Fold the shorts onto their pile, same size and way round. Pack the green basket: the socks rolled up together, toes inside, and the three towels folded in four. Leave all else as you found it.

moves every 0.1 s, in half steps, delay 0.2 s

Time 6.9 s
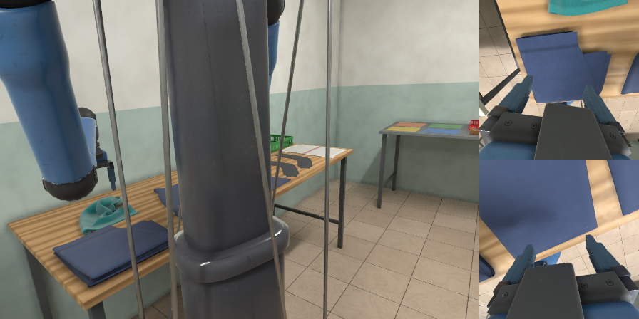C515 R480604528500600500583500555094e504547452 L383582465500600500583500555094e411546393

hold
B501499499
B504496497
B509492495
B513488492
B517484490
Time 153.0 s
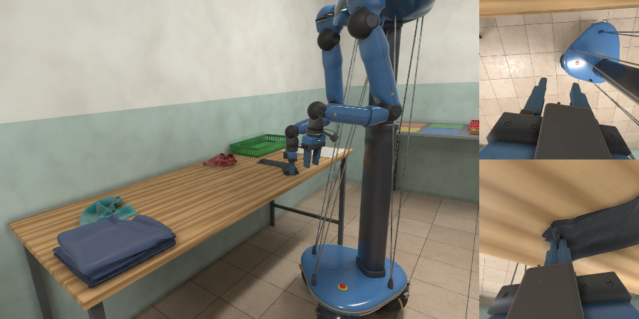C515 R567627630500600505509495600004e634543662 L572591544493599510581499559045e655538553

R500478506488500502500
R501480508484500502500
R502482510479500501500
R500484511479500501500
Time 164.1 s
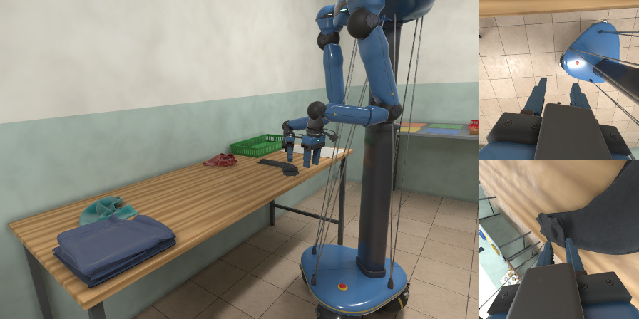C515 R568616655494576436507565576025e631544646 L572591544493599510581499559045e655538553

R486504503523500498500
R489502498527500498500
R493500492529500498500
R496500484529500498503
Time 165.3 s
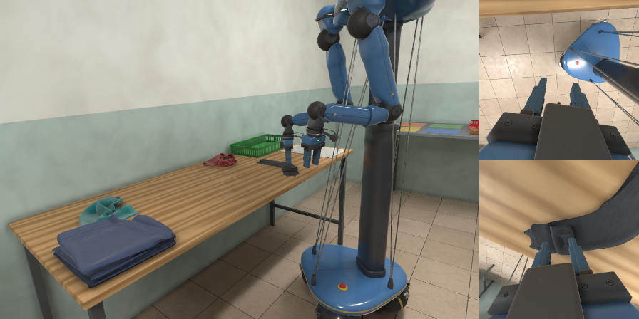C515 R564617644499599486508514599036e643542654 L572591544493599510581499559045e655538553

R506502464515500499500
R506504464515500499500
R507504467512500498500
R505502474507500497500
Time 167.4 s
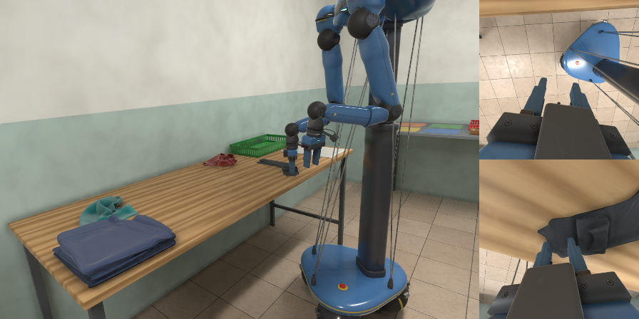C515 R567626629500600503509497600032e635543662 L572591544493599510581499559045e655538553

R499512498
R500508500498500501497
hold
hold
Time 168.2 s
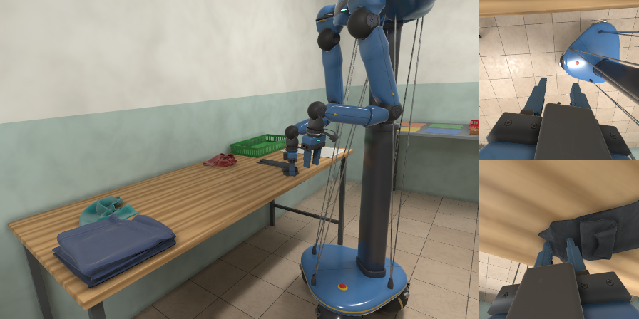C515 R566628629500600502509498600029e634543662 L572591544493599510581499559045e655538553

R501504502500500500494
R501504504500500500490
hold
R502504506502500499494
hold
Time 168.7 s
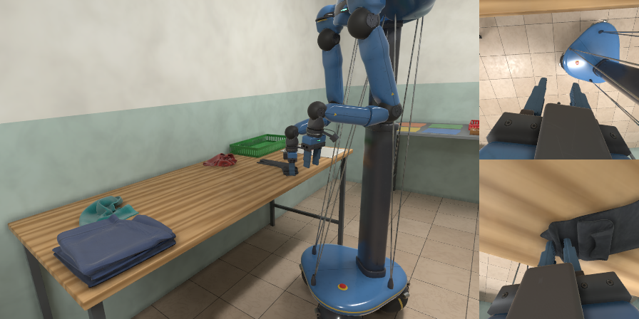C515 R566628629500600502509499600019e634543662 L572591544493599510581499559045e655538553

R502504506500500500496
R502504506
R502506506500500500497
R503504507
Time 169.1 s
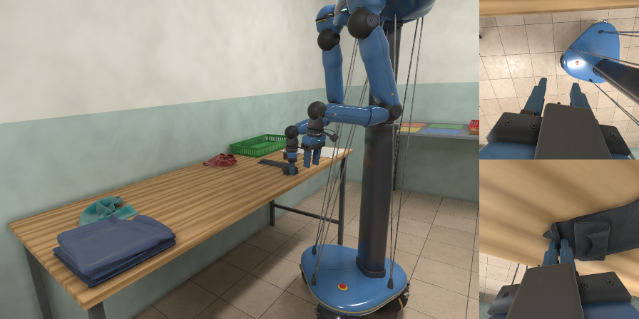C515 R567628630500600502509498600009e635543662 L572591544493599510581499559045e655538553

hold
R502506506
R500504506
hold
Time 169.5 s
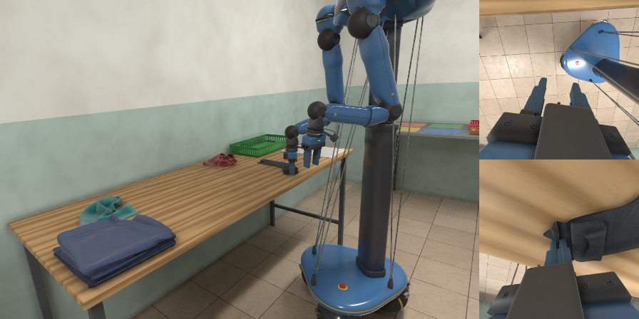C515 R567628630500600502509498600004e635543662 L572591544493599510581499559045e655538553

R501506504
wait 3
R501500504
R501496504
R501488504
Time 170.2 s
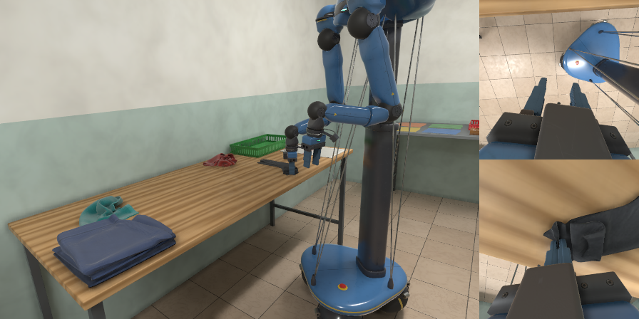C515 R567628631500600502509498600004e635543662 L572591544493599510581499559045e655538553

R501480504498500501500
R500478504
R500478506496500500500
R502478510494500500500
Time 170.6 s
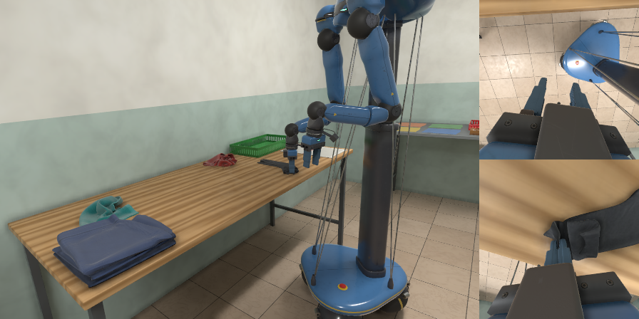C515 R567625632499600501509499600004e637543662 L572591544493599510581499559045e655538553

R502478512492500501500
R501480515487500500500
R502484516485500501500
R502486516485500501500
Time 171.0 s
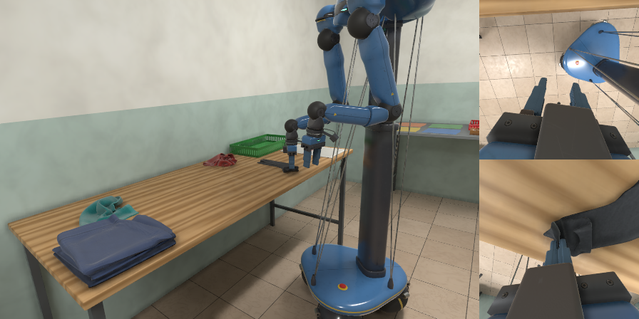C515 R567620634499600495509505600004e640542662 L572591544493599510581499559045e655538553

R501490515487500500500
R502494510492500501500
R500496506494500502500
hold
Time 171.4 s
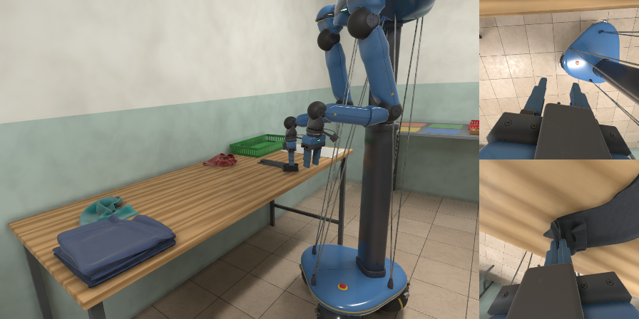C515 R567618638499599484509516598004e645541658 L572591544493599510581499559045e655538553

hold
hold
R501498504496500500500
R501496508491500499500
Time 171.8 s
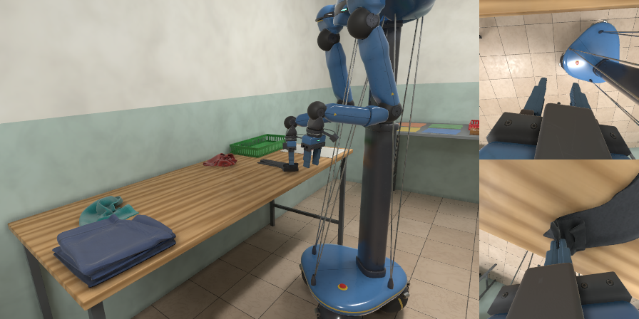C515 R567617638498599483509517598004e646541658 L572591544493599510581499559045e655538553

R500496513486500497500
R501496515482500496500
R503498518477500496500
R503498520475500496500
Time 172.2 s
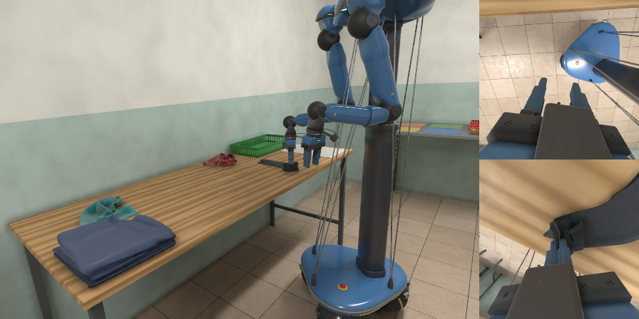C515 R568616640500596473509527596004e645541653 L572591544493599510581499559045e655538553

R501498521476502498500
R501500519476502498500
R501502519474502499500
R503502520474502499500
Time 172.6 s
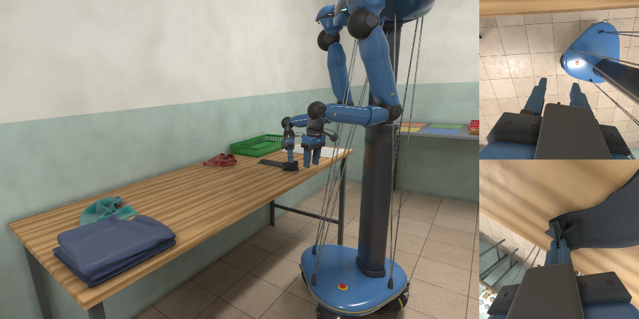C515 R568616645501589455510545589004e640542647 L572591544493599510581499559045e655538553

R503504518475502501500
R501508519477500500500
R501512519476500498500
R502514516474502499500
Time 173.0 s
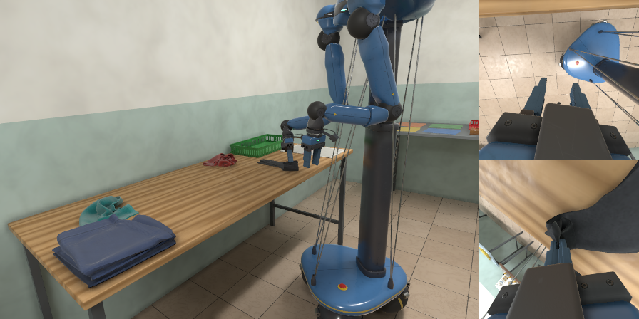C515 R568617649500579438511561578004e632544647 L572591544493599510581499559045e655538553

R501512515477502502500
R502510512484502502500
R501508508489502500500
R500504504494500500500
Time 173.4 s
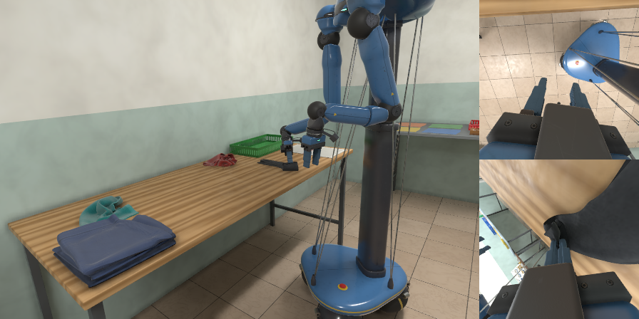C515 R568620652499568426512573567004e625545650 L572591544493599510581499559045e655538553

hold
R501500502500500500500
hold
R500500500
hold
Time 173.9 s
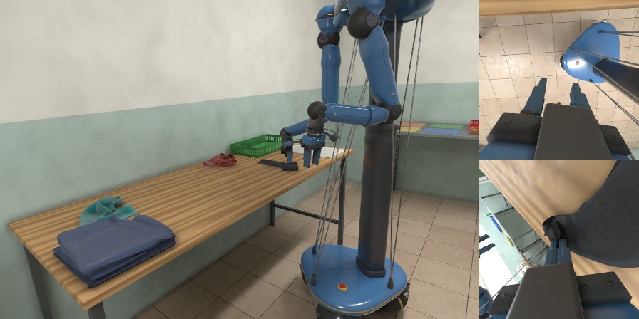C515 R569621653499564424512576564004e622545652 L572591544493599510581499559045e655538553

hold
R501502504499500498500
R502506510
R500508513
R500508511
R502506510499500498500
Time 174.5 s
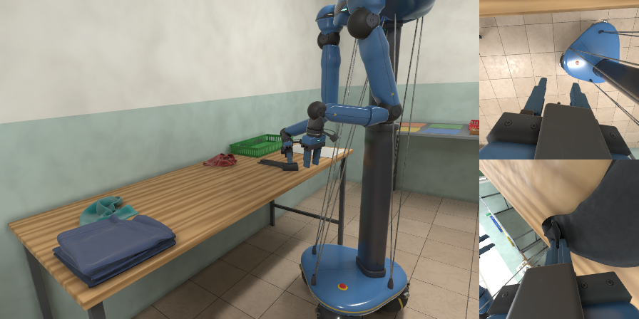C515 R569621654499564423513576564004e621545653 L572591544493599510581499559045e655538553

R502506510
R500504506
hold
hold
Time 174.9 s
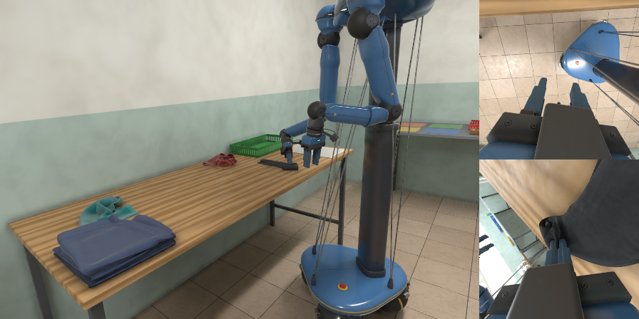C515 R569623657500564423513576563004e619545655 L572591544493599510581499559045e655538553

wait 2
R502498499500500500505
R502494499500500500515
R501488502
R501482508502500499516
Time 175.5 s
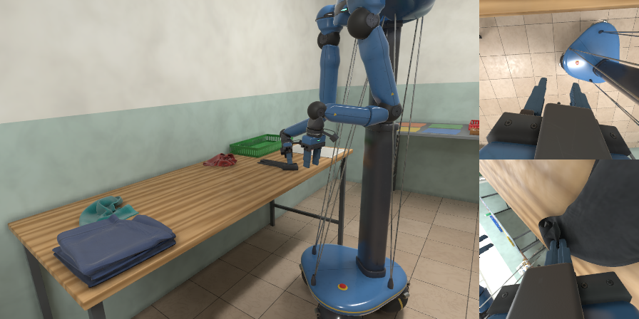C515 R569623657500564423513576564004e619545655 L572591544493599510581499559045e655538553

R501476521507500497500
R501472532513498495506
R501472521517498494500
R501478502521498494505
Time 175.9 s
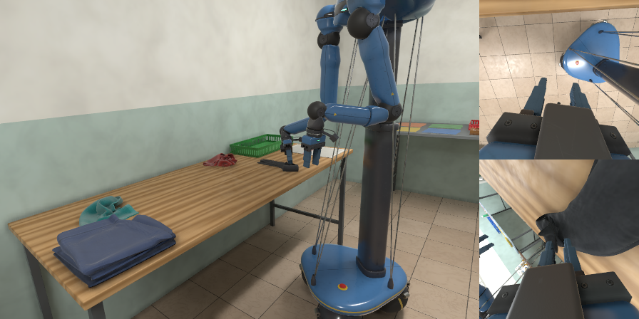C515 R569618661501568427514572568026e621545653 L572591544493599510581499559045e655538553

R501482491526496497500
R500482487531496497506
R499484485533496496500
R499488485533496498506
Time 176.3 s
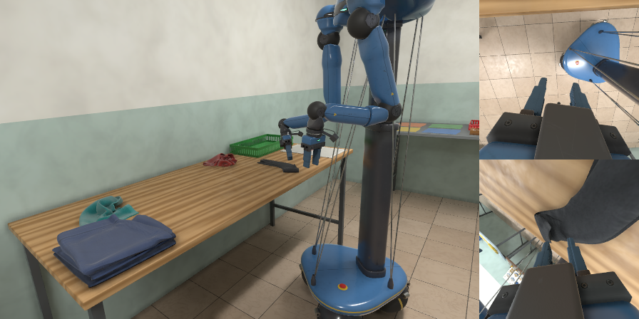C515 R569614661505580440515559579037e626545649 L572591544493599510581499559045e655538553

R499492485532496499500
R499496485530496500508
R497498482530496500500
R497500480530496501507
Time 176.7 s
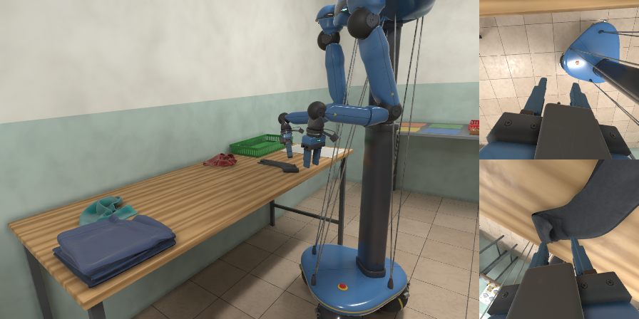C515 R569611657508593465512534593051e637543647 L572591544493599510581499559045e655538553

R498500477529498502500
R500500477529498502505
R499500479525498504500
R497500482520498503500
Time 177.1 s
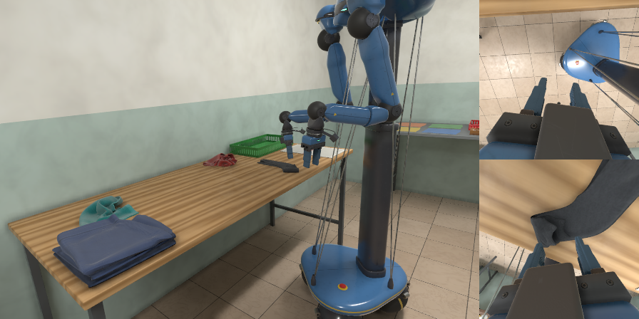C515 R569611652508599488510512599063e643542652 L572591544493599510581499559045e655538553

R499500485513498501500
R498500490509498501500
hold
R500498500500500500503
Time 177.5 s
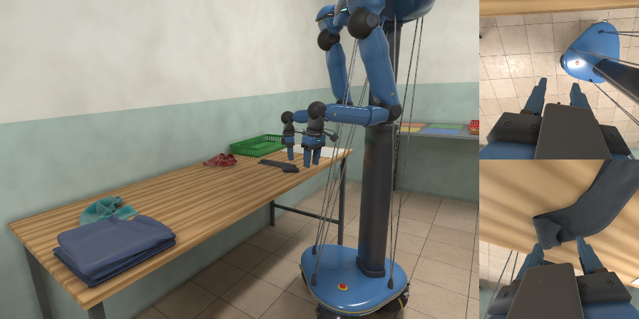C515 R568611649506600499509501600063e644542656 L572591544493599510581499559045e655538553

hold
hold
hold
hold
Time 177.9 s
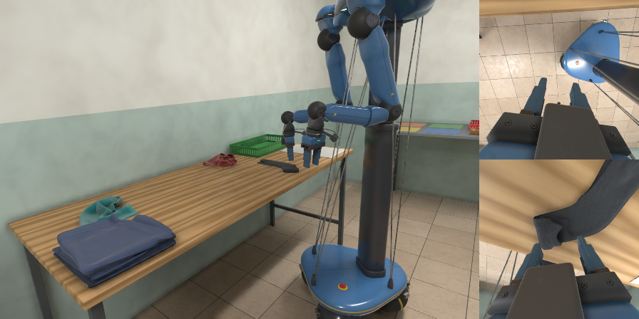C515 R568611649506600500508500600066e644542657 L572591544493599510581499559045e655538553

R500502494503502501497
R500504487505504502492
R500508483506506504500
R499510479508508504486
R500514477508510504500
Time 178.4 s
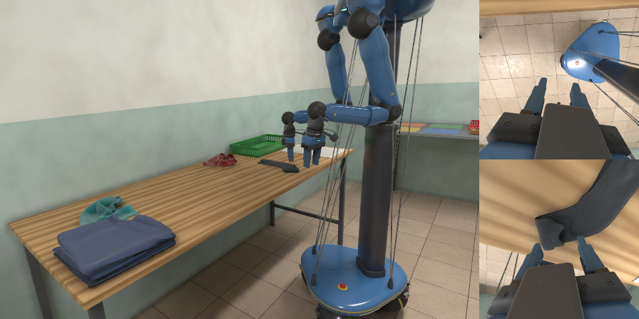C515 R568612647505600502510497599058e644542658 L572591544493599510581499559045e655538553

R498518477508510504493
R497520482508506504500
R500520487507504502500
R500522494504502500500
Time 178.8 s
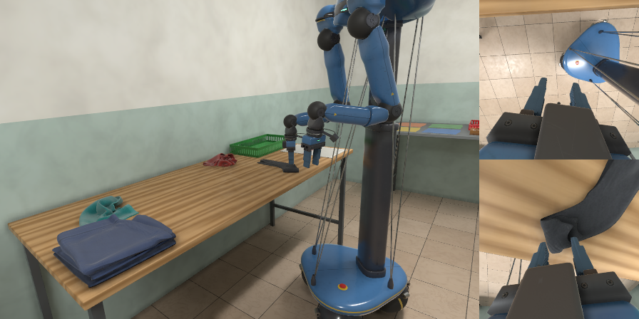C515 R568616642502600509518491598044e641542662 L572591544493599510581499559045e655538553

R499524498504500500500
R500528500
R500528500502500499500
R500526500502500499500
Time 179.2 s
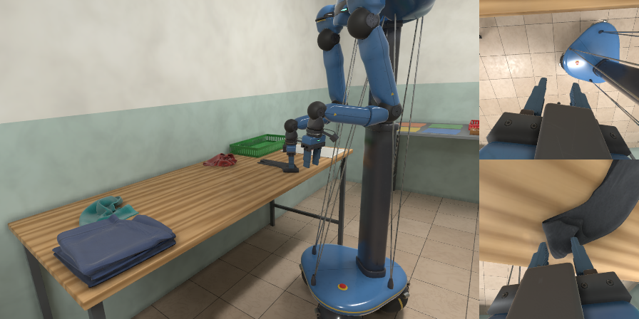C515 R568622641502599513519487597044e639543662 L572591544493599510581499559045e655538553

R500522500502500499500
R501516502
R500510500
hold
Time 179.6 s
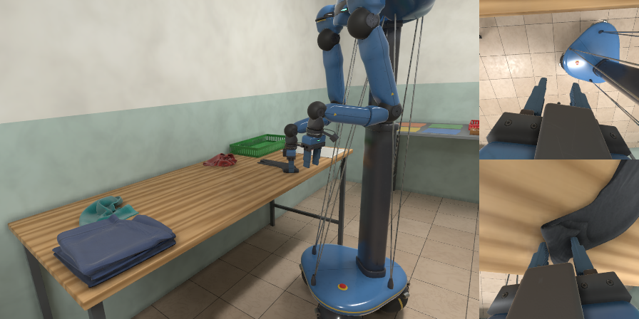C515 R568626641503599514519486597044e637543661 L572591544493599510581499559045e655538553

R500502500
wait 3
R501500502500500500495
R501500504500500500490
hold
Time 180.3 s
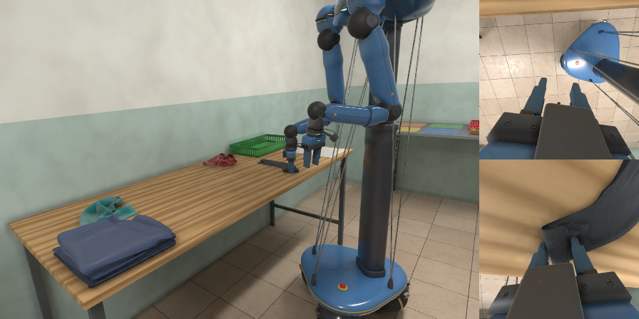C515 R568627641503599514519486597044e636543661 L572591544493599510581499559045e655538553

R501500502500500500490
R501500504
R501502504500500500496
R501502504
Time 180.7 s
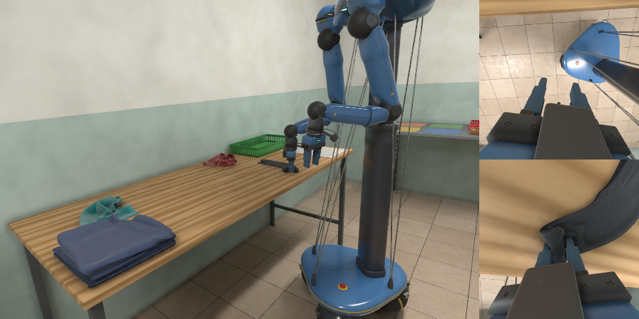C515 R568627642503599514519486597027e637543661 L572591544493599510581499559045e655538553

R501502504500500500494
R501502504
R501502504500500500496
R501502504
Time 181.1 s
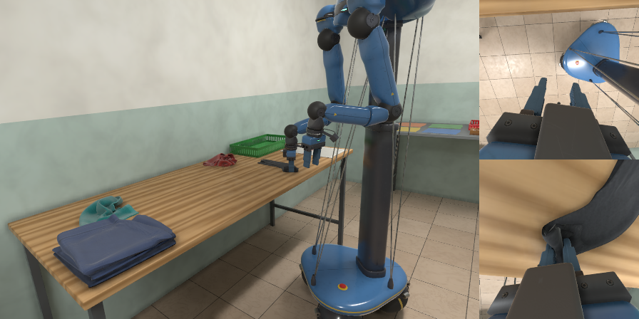C515 R568627642502599514519485597018e637543661 L572591544493599510581499559045e655538553

R501502504500500500495
R501502504
R501502504500500500496
R502502506
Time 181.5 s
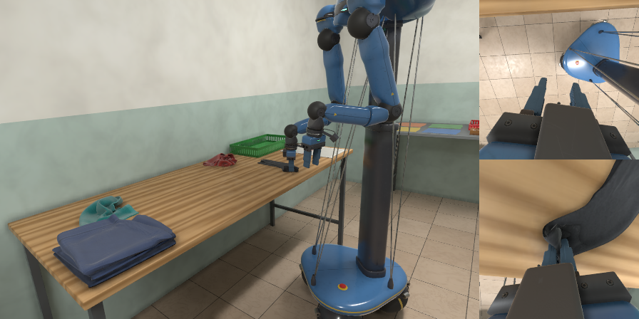C515 R568627643502599514519485597010e638543661 L572591544493599510581499559045e655538553

hold
R503502503
R503502503
R501504504
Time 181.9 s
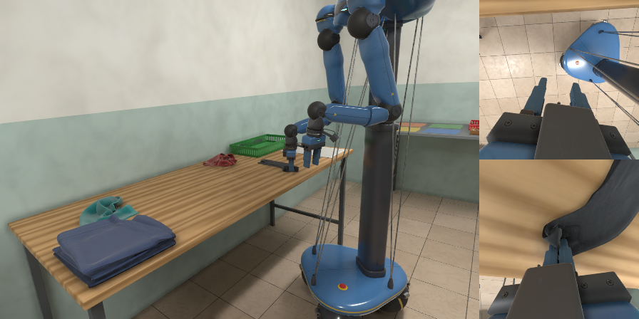C515 R568627644502599514519485597008e638543661 L572591544493599510581499559045e655538553

hold
R501502502
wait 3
R501498502496500500500
R501494504492498501500
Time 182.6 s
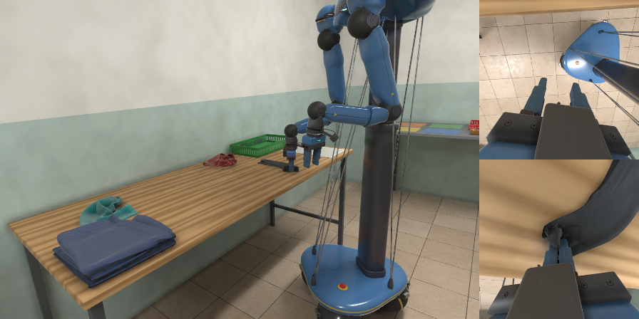C515 R568627644502599514519485597008e638543661 L572591544493599510581499559045e655538553

R502488506490496502500
R500482506485496501500
R500480506481496501500
R499478509479494501500
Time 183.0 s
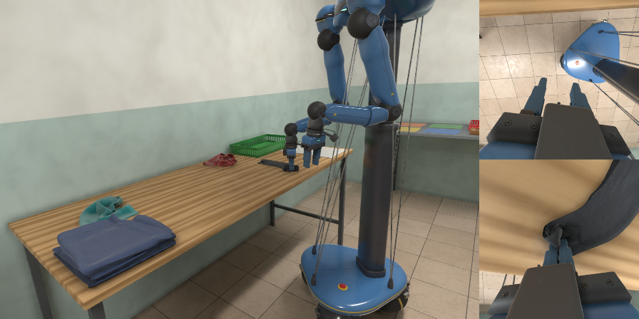C515 R569625645502600509517491598007e641542660 L572591544493599510581499559045e655538553

R500478511477492502500
R500480513475492501500
R500482513475492501500
R499484515475490501500
